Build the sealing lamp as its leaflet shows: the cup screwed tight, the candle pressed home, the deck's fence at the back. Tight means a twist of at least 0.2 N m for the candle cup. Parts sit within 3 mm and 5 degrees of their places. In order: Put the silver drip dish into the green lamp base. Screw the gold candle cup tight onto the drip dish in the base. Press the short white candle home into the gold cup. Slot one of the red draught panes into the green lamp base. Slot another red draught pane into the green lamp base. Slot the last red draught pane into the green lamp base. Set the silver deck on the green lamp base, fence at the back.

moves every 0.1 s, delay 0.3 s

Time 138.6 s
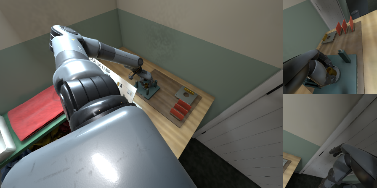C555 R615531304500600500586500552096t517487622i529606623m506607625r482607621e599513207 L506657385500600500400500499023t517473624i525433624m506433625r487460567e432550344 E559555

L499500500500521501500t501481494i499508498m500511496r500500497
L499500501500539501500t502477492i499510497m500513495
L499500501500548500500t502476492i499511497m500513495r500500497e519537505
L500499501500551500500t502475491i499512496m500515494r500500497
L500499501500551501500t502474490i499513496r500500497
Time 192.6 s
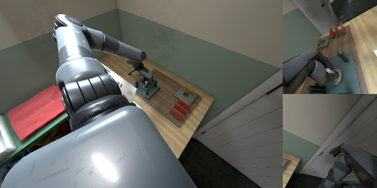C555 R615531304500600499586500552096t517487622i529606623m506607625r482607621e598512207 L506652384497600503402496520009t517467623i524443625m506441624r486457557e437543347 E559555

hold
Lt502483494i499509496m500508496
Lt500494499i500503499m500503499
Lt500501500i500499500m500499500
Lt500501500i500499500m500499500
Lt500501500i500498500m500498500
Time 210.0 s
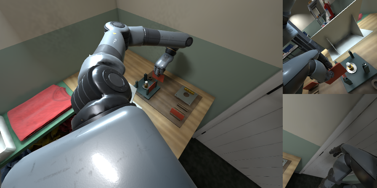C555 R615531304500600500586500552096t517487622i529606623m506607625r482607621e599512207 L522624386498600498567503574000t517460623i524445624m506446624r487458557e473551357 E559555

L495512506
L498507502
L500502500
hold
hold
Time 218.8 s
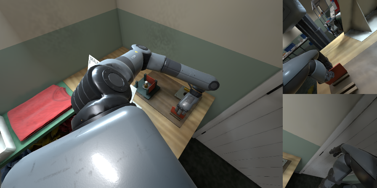C555 R615531304500600499586501552096t517487622i529606623m506607625r482607621e598512207 L554643326495600495569507572000t517461623i524446624m506447624r487460563e494568352 E559555

L481475522500485500500
L475483530500480501500r500499497
L469491537500475501500
L465496542500472500500e453475501
L463498544500471500500r500499499e456471498
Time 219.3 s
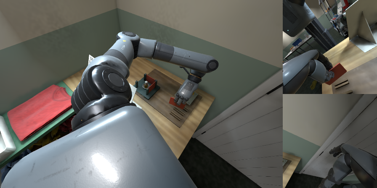C555 R615531304500600500586501552096t517487622i529606623m506607625r482607621e598512207 L548628333497600495555506584000t517461623i524446624m506447624r487460559e483560356 E559555

L463499544500470500500
L463499544500470500500
L463499545500470501500
L463499544500471501500
L463499544501471500500
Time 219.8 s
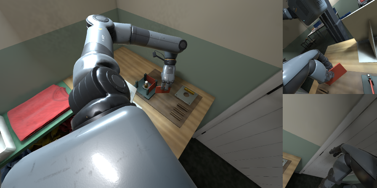C555 R615531304500600500586500552096t517487622i529606623m506607625r482607621e599512207 L527626359500600494497506600000t517461623i524446624m506447624r487458557e457543355 E559555

L464500543501471500500
L466501541500472500500
L471502536500476500500
L476504529501481501500
L483507520501486501500
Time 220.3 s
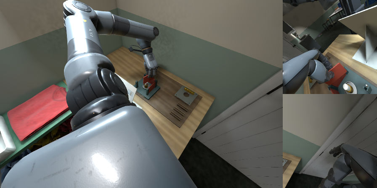C555 R615531304500600500586500552096t517487622i529606623m506607625r482607621e599512207 L509626381502600495449506586000t517461623i524446624m506447624r487458557e448536351 E559555

L489508513500491500500
L495505506500496500500
hold
hold
hold
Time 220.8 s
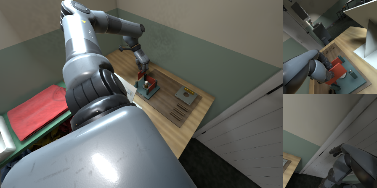C555 R615531304500600499586500552096t517487622i529606623m506607625r482607621e599512207 L498629394503600495426505567000t517461623i524446624m506447624r487458557e446536350 E559555

hold
L498501499499502500500
L496502498498504499500
L496503498497504499500
L497503499498504500500
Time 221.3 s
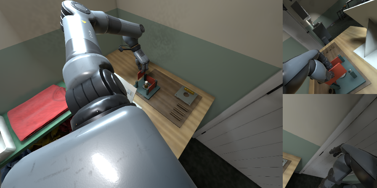C555 R615531304500600499586500552096t517487622i529606623m506607625r482607621e599512207 L498629394503600496427505568000t517461623i524446624m506447624r487458557e446536350 E559555

L498504499499502500500
L499505499
L500504500
L501502501
L502501501
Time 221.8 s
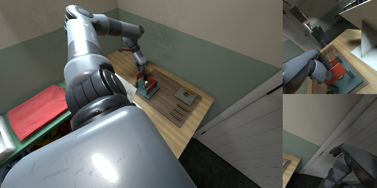C555 R615531304500600499586500552096t517487622i529606623m506607625r482607621e599512207 L497631393503600492431508572000t517461623i524446624m506447624r487458557e447539351 E559555

L501501501
L500502500
L499503499
hold
hold
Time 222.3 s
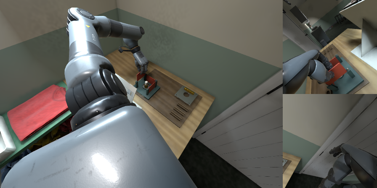C555 R615531304500600499586500552096t517487622i529606623m506607625r482607621e599512207 L497632393503600492431508572000t517461623i524446624m506447624r487458557e448540352 E559555

L500500500
hold
L500501500
L500509500
L500518499e506511504
L500525499e508514504
L500526500
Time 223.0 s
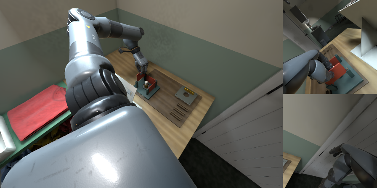C555 R615531304500600499586500552096t517487622i529606623m506607625r482607621e599512207 L497634393503600492431508572000t517461623i524446624m506447624r487458557e448541352 E559555

L500524500
L500519500
L500510499
L500503499
hold
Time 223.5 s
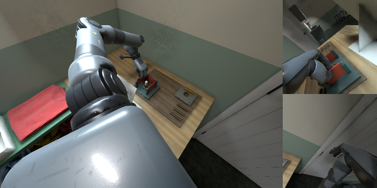C555 R615530304500600499586500552096t517487622i529606623m506607625r482607621e598512207 L497647393503600492431508572000t517461623i524446624m506447624r487458557e452550353 E559555

hold
L499500500t502492497i500505498m500504498r500499500
Lt501497499i500502499m500501499r500499500
L500499500t500501500i500499500m500499500r500501500
Li500498500m500498500r500501500
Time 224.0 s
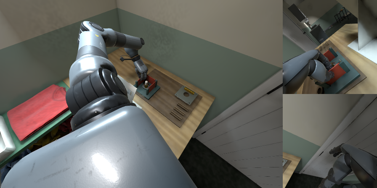C555 R615530304500600500586500552096t517487622i529606623m506607625r482607621e598512207 L497648393503600492431508572000t517461623i524446624m506447624r487458557e452551353 E559555

Lt500502500i500498500m500498500
Lt500502500i500498500m500498500
L500500500t500505500i501494500m500493500r500500502
Lr500501505
Lr500501505
Lr500501506
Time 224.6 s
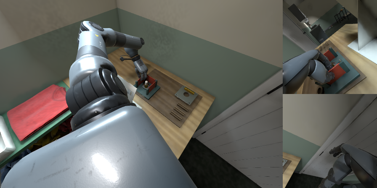C555 R615530304500600499586500552096t517487622i529606623m506607625r482607621e598512207 L497648393503600492431508572007t517465623i525442624m506443624r487458557e452551353 E559555

L500491500r500501505
L500478499
L503471499500498500500t500501501r500500502
L509470497500496500500t500503501i500498501m500498501
L517475495500492500500t500506500i501494500m500494500
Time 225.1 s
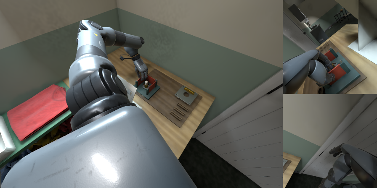C555 R615530304500600499586501552096t517487622i529606623m506607625r482607621e598512207 L497644393503600492431508572014t517468623i525438624m506438624r487460566e450547353 E559555

L526483494500486500500t500505500m500494500
L537493492500481500500
L546502490501477501500
L551509489501474501500
L553512489501473501500
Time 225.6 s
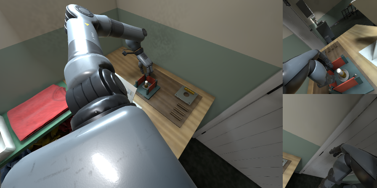C555 R615530304500600499586500552096t517487622i529606623m506607625r482607621e598512207 L509633391504600493417507556025t517474624i525432624m506432624r487460567e447537351 E559555

L549512489501474500500
L544510490502477500500e510500504
L539508491502480500500e515499506
L533506493501483500500
L525506494501487500500
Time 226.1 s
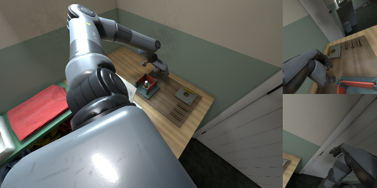C555 R615531304500600499586500552096t517487622i529606623m506607625r482607621e598512207 L535639385503600497401504511026t517474624i525432624m506432624r487460567e450539353 E559555

L522505495501489500500
L521505496501490500500
L521505495501490500500
Re500501500 L528507493501486500500e503533501
L539509492501480501500e509548500
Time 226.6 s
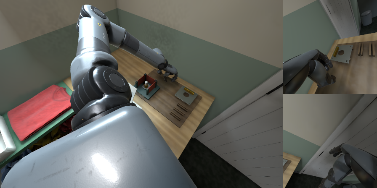C555 R615531304500600499586500552096t517487622i529606623m506607625r482607621e599512207 L550642382503600498401503486026t517474624i525432624m506432624r487460567e457541355 E559555

L546511492501476501500
L550512492501474500500
L548514491501474500500
L542514492500478501500
L533514493500483501500
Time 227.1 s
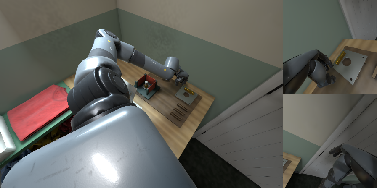C555 R615531304500600499586500552096t517487622i529606623m506607625r482607621e599512207 L571647377502600499413501451026t517474624i525432624m506432624r487460567e466564354 E559555

L522513495501488501500
L513510497501492501500
L505506499
hold
L500500500
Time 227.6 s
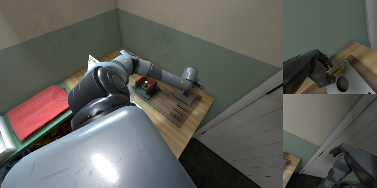C555 R615531304500600499586500552096t517487622i529606623m506607625r482607621e598512207 L587654374500600499431499428026t517474624i525432624m506432624r487460567e483578349 E559555

hold
L500501500
L500505499
L500509499
L501512499
L500513499t500494500i500503500m500504500e504504497
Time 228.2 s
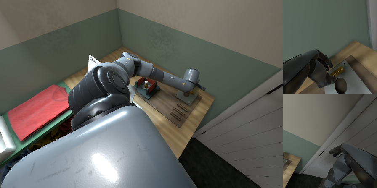C555 R615531304500600499586500552096t517487622i529606623m506607625r482607621e599512207 L587655374500600500431500428026t517474624i525432624m506432624r487460567e483579349 E559555

L500511499e503503498
L500507500t500494500i500504500m500504500e502503498
Lt500495500i500504500m500505500e500502499
Lt500495500
Lt500495500i500504500m500505500
